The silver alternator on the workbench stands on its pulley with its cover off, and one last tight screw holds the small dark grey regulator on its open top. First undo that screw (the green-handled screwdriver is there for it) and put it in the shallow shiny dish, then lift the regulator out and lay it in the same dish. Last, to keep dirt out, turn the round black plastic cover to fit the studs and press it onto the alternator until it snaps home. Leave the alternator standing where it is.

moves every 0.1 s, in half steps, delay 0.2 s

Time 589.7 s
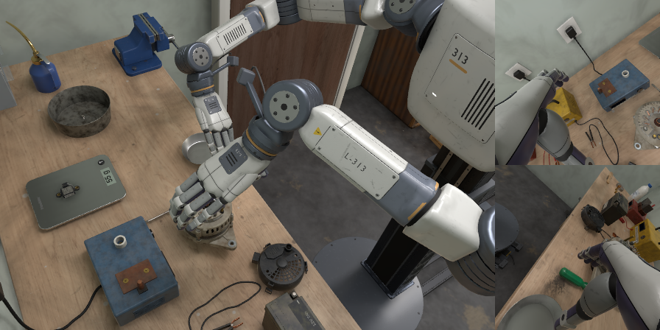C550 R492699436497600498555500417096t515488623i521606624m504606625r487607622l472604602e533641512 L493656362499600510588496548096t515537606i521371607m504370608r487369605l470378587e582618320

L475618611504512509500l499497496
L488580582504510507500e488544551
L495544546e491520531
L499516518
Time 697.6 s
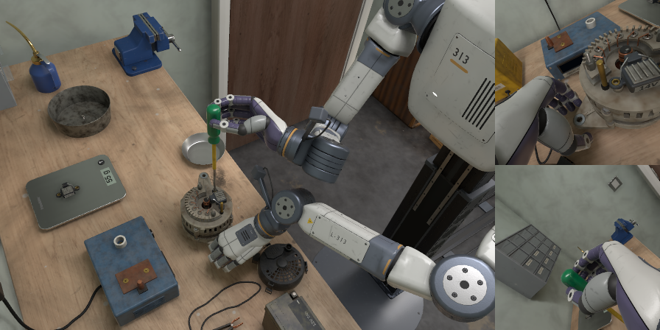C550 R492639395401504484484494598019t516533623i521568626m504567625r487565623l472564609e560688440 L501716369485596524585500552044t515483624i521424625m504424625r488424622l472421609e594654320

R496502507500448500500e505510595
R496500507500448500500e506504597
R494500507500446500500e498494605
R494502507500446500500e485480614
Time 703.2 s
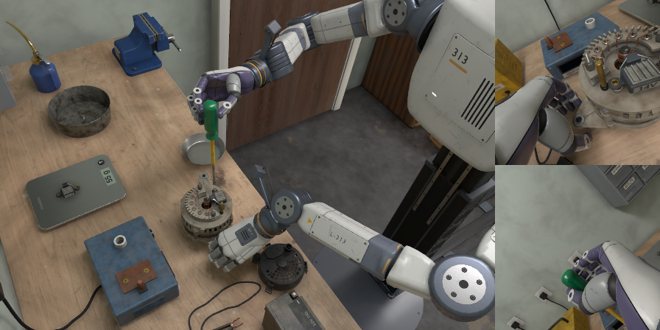C550 R491636396476505403403493523019t516533623i521568626m504566625r487565623l472564609e553671506 L501716369486596524585500552044t515483624i521424625m504424625r488424622l472421609e594654320

R511496491498574501500e545590324
R511496489498574501500e541564322
R510496486499574502500e525534337
R511494484499572502500e487504361
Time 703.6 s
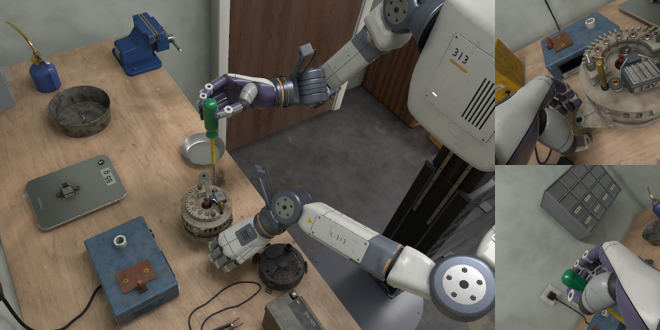C550 R491636397437504423423494563019t516533623i521568626m504566625r487565623l472564609e560687482 L501716369486596524585500552044t515483624i521424625m504424625r488424622l472421609e594654320

R509492484499574502500e471484374
R506494485499574502500e477478375
R507494483499570502500e490474379
R507496481501560504500
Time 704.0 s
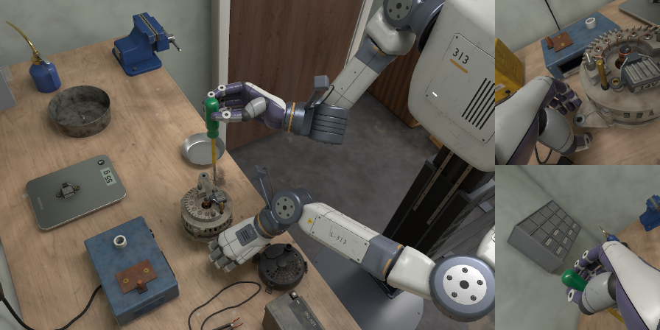C550 R491636397407505463463494593019t516533623i521568626m504566625r487565623l472564609e561691454 L501716369486596524585500552044t515483624i521424625m504424625r488424622l472421609e594654320

R507498483501550504500
R503502488501538502500e481472449
R502504492500526500500e480478467
R501506496500514500500
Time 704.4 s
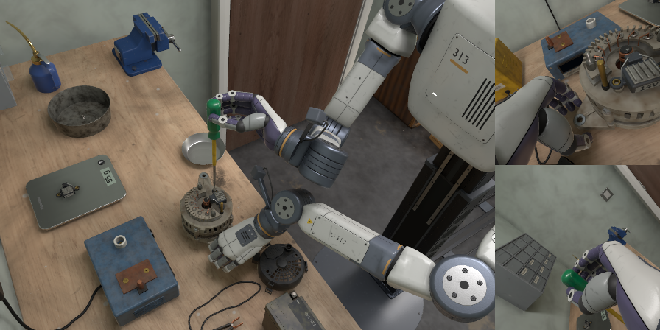C550 R492636396400504505504493600019t516533623i521568626m504566625r487565623l472564609e559684432 L501716369485596524585500552044t515483624i521424625m504424625r488424622l472421609e594654320

R501506498
hold
hold
hold
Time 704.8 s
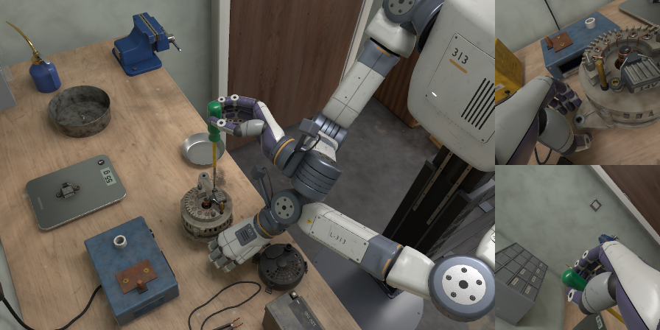C550 R492637396401504511511493599019t516533623i521568626m504566625r487565623l472564609e557683430 L501716369486596524585500552044t515483624i521424625m504424625r488424622l472421609e594654320

R500502500500502500500e493498502
R501502502500504500500e486494504
R501502502
hold
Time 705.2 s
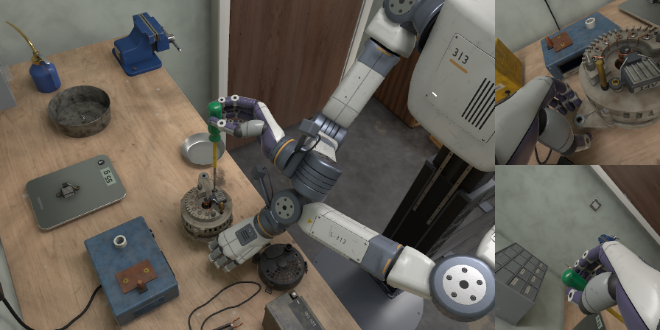C550 R492638396401504512511493599019t516533623i521568626m504566625r487565623l472564609e557683430 L501716369486596524585500552044t515483624i521424625m504424625r488424622l472421609e594654320

R500502500
R500502500
hold
R500504500
hold
Rt499524489m501489495r500497500
R498504499
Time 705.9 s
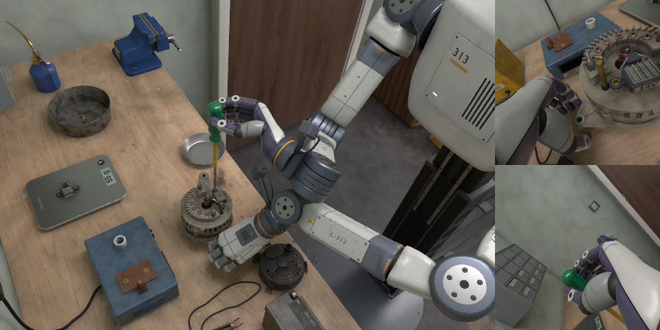C550 R493638396401503512512493599019t516533623i521568626m504566625r487565623l472564609e556682431 L501716369485596524585500552044t515483624i521424625m504424625r488424622l472421609e594654320

hold
hold
R498500499m501490496r500499499
R498498499
hold
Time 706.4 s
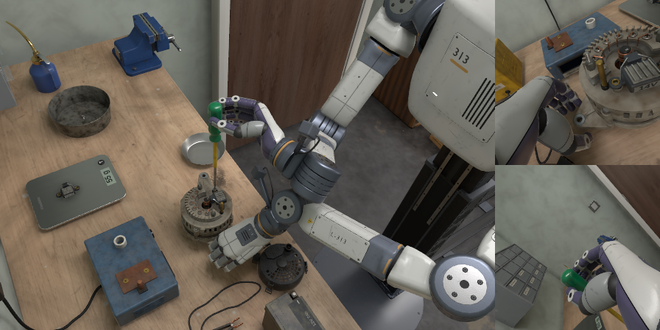C550 R493638396401503512512493599019t516533623i521568626m504566625r487565623l472564609e556682431 L501716369485596524585500552044t515483624i521424625m504424625r488424622l472421609e594654320

R500498500r500496499
hold
hold
hold
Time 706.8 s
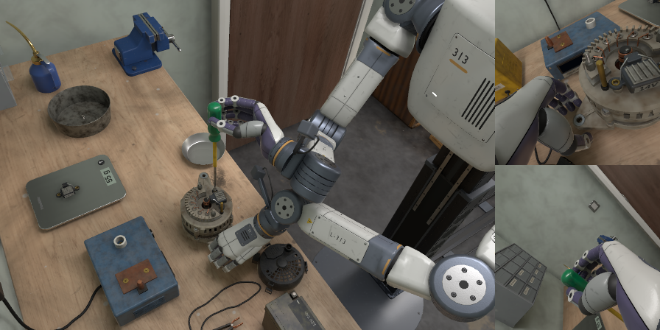C550 R492638396401504513512493599019t516533622i521567625m505566625r487566623l472564609e556682431 L501716369486596524585500552044t515483624i521424625m504424625r488424622l472421609e594654320

R499498496
R500498494
R500498494
hold
R501500498
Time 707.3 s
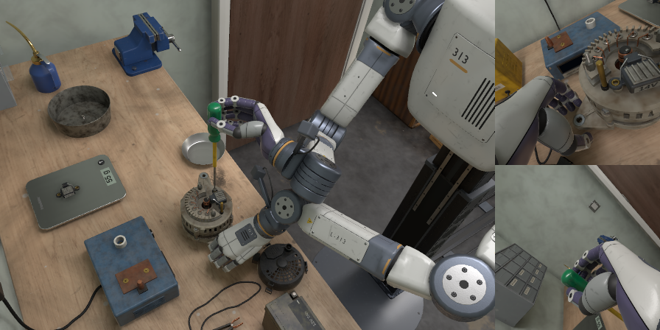C550 R492637395401504513512493599019t516533622i521567625m505566625r486566623l472564609e556682430 L501716369486596524585500552044t515483624i521424625m504424625r488424622l472421609e594654320

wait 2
R500502500
R498502499
R498502499
R500502500
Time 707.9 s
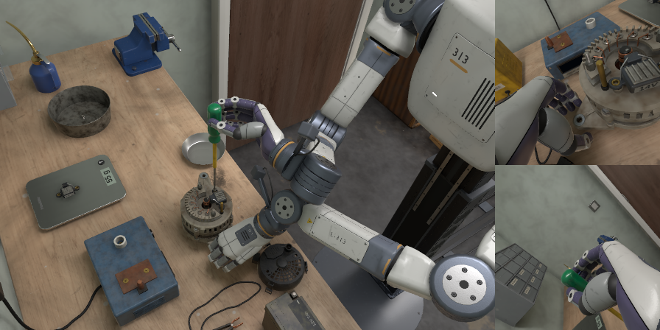C550 R492638395401504512512493599019t516533622i521567625m505566625r486566623l472564609e556682430 L501716369486596524585500552044t515483624i521424625m504424625r488424622l472421609e594654320

R500504500
hold
R500502500
hold
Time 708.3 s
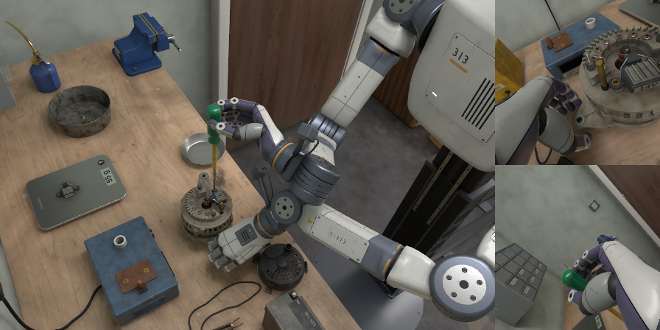C550 R492638395401504512512493599019t516533622i521567625m505566625r486566623l472564609e556682430 L501716369486596524585500552044t515483624i521424625m504424625r488424622l472421609e594654320

hold
R499500502500490500500e512510510
R501502504500478500500e518520526
R500502506500464500500
R499502510500454500500
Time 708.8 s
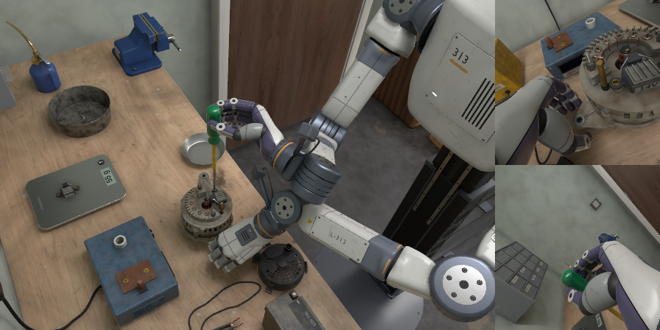C550 R492639395400504506506493600019t516533622i521567625m505566625r486566623l472564609e558684432 L501716369486596524585500552044t515483624i521424625m504424625r488424622l472421609e594654320

R497502510500448500500
R497502510500446500500
R498502508500448500500e499514595
R496502507500448500500e505510595
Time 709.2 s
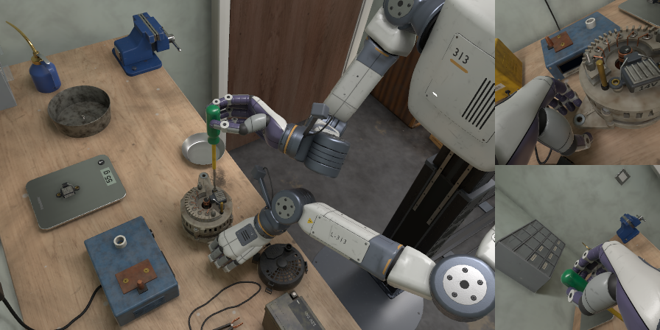C550 R492639395404504473472493596019t516533622i521568625m505566625r487565623l472564609e560689447 L501716369485596524585500552044t515483624i521424625m504424625r488424622l472421609e594654320

R496502507500448500500
R496502507500446500500t500524490r501496499
R494502507500446500500
R492502506500446500500e479470621
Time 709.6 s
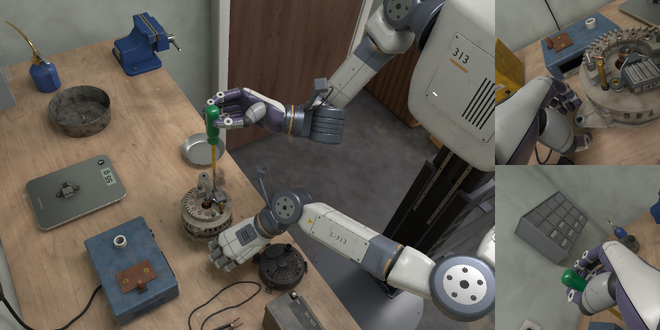C550 R492639395420503441440493580019t516533622i521568625m505566625r487565623l472564609e560690466 L501716369485596524585500552044t515483624i521424625m504424625r488424622l472421609e595653320

R492502506500448500500e474456624
R493502504500448500500e472442625
R493502504500448500500
R493502504500446500500
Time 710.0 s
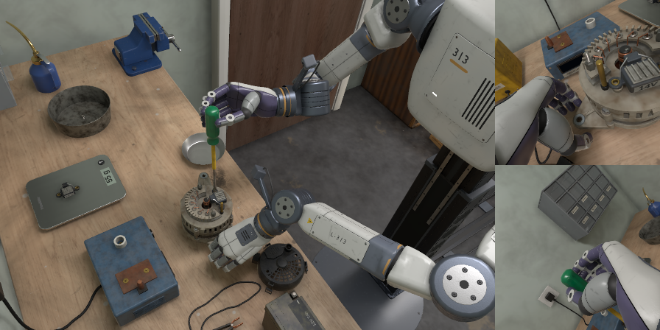C550 R492639395446503416416493554019t516533623i521568625m505566625r487565623l472564609e556682490 L501716369485596524585500552044t515483624i521424625m504424625r488424622l472421609e594654320

R490502506500446500500
R488502505501448498500
R489502503501448498500
R489502501500448500500
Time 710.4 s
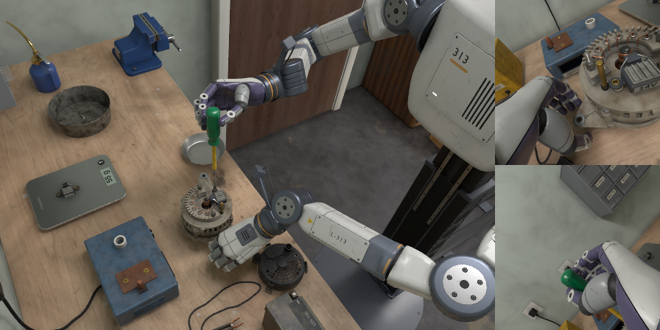C550 R492639395480503402402493520019t516533623i521567625m505566625r487565623l472564609e551666510 L501716369485596524585500552044t515483624i521424625m504424625r488424622l472421609e594654320

R487502501500446500500
R487500501502448501500
R485500500502448501500
R485500500500450500500e449412496
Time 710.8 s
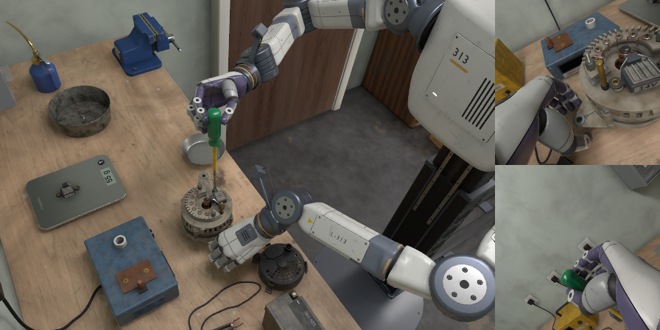C550 R492639394516503401402493483019t516533623i521567625m505566625r487565623l472564609e543646519 L501716369485596524585500552044t515483624i521424625m504424625r488424622l472421609e594654320

R485500502500450500500e455442481
R489500501500448500500
R492500498502448501500
R493500496502448501500
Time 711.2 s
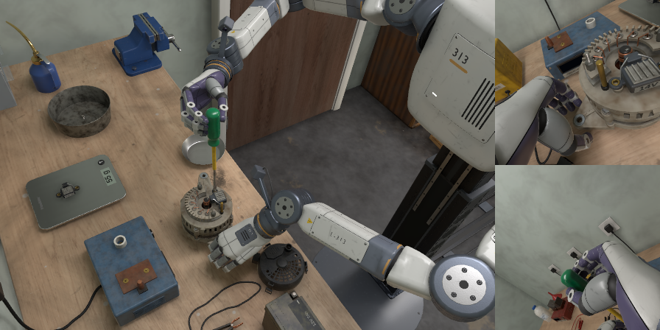C550 R491639395550503413413493450019t516533623i521568625m505566625r487565623l472564609e534634516 L501716369485596524585500552044t515483624i521424625m504424625r488424622l472421609e594654320

R493500494502448501500
R494500492500446500500
R496500493500446500500
R496500493500446500500
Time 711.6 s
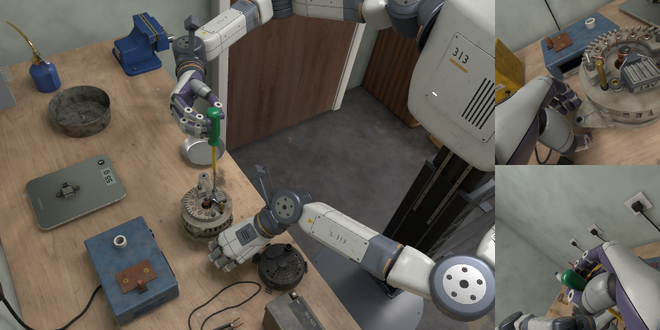C550 R491639395577503436436494423019t516533623i521567625m505566625r487565623l472564609e525636504 L501716369485596524585500552044t515483624i521424625m504424625r488424622l472421609e594654320

R498500493500448500500
R498500491500448500500t501524490m499490496
R498500491499448502500
R499502489499448502500
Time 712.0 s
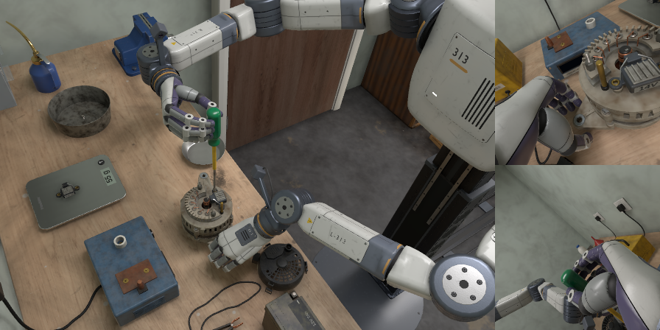C550 R491639395595503468468494406019t516533623i521567625m505566625r487565623l472564609e516637484 L501716369486596524585500552044t515483624i521424625m504424625r488424622l472421609e594654320

R500502492500454500500
R502500494500466500500
R502492499500480500500
R502484501
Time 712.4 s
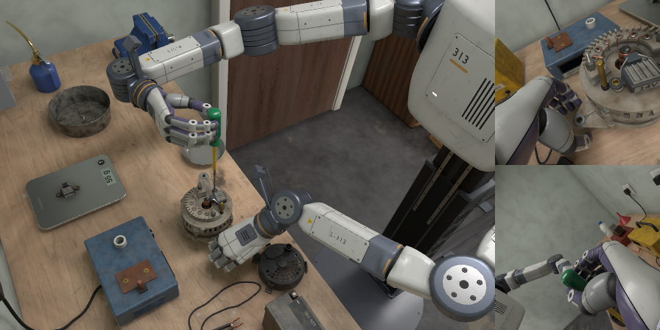C550 R491639394600503495495494400019t516533623i521568625m504566625r487565623l472564609e512635465 L501716369485596524585500552044t515483624i521424625m504424625r488424622l472421609e594654320

R498480506498506501500
R497482510498518501500e500494560
R497490512500532500500e506496597
R499494510501542498500e515500616
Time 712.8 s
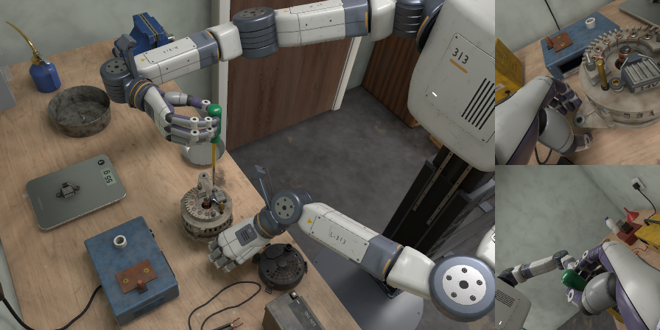C550 R491636395600504496496493400019t516533623i521568625m504566624r487565623l472564609e512633464 L501716369486596524585500552044t515483624i521424625m504424625r488424622l472421609e594654320

R501498511500556500500e530504639
R503500511500568500500e545500652
R505500512500574500500
R509498513500576500500
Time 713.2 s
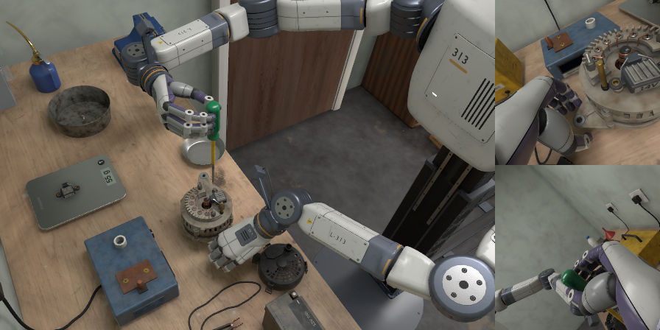C550 R490635395595504468468493406019t516533623i521568625m504566624r487565623l472564609e514633481 L501716369486596524585500552044t515483624i521424625m504424625r488424622l472421609e594654320

R509498511500576500500
R508498508498574499500
R507500504498562499500
R507502504501550498500
